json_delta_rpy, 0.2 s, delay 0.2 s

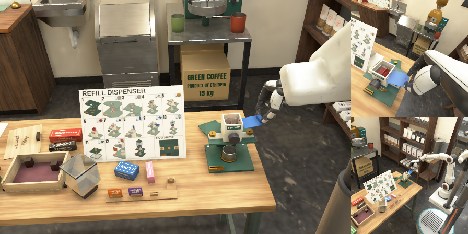R 638 30 216, 0 34 -94, 100 9 3, 10, tips 19 45 175, 22 90 178, 9 64 89, -15 61 79, -31 59 72. Base. Camera -292 376 940, 80 -2 -61, -5 -100 -3

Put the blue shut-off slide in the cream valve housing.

{"arm": {"position": {"x": -2.2, "y": -1.3, "z": -0.3}, "rotation": {"roll": 0.3, "pitch": 0.5, "yaw": -2.1}, "grip": 0.00}}
